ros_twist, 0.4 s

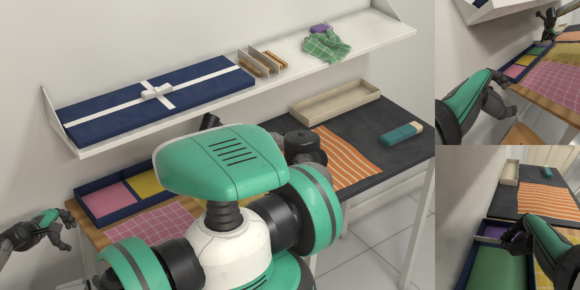R 678 -415 838, 51 -1 -86, -18 -98 -10, 0, tips 15 37 125, 24 49 125, 6 54 125, -10 42 59, -21 40 54. L 499 179 905, 0 -47 -88, -82 50 -27, 50, tips 15 -14 124, 24 -79 125, 6 -79 125, -10 -40 66, -22 -39 59. Base. Camera -730 531 2119, 67 -44 -60, -55 -83 0

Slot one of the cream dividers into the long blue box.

right_twist: {linear: {x: -0.002, y: 0.000, z: -0.003}, angular: {x: 0.00, y: 0.00, z: 0.00}}
right_gripper: {position: 0.000}
right_thumb: {thumb_x: 0.000, thumb_y: 0.000, thumb_z: 0.000}
right_index: {index_x: 0.000, index_y: 0.000, index_z: 0.000}
right_middle: {middle_x: 0.000, middle_y: 0.000, middle_z: 0.000}
right_ring: {ring_x: 0.000, ring_y: 0.000, ring_z: 0.000}
right_little: {little_x: 0.000, little_y: 0.000, little_z: 0.000}
left_twist: {linear: {x: 0.000, y: 0.000, z: 0.000}, angular: {x: 0.00, y: 0.00, z: 0.00}}
left_gripper: {position: 0.050}
left_thumb: {thumb_x: 0.000, thumb_y: 0.000, thumb_z: 0.000}
left_index: {index_x: 0.000, index_y: 0.000, index_z: 0.000}
left_middle: {middle_x: 0.000, middle_y: 0.000, middle_z: 0.000}
left_ring: {ring_x: 0.000, ring_y: 0.000, ring_z: 0.000}
left_little: {little_x: 0.000, little_y: 0.000, little_z: 0.000}
cmd_vel: {linear: {x: 0.000, y: 0.000}, angular: {z: 0.000}}
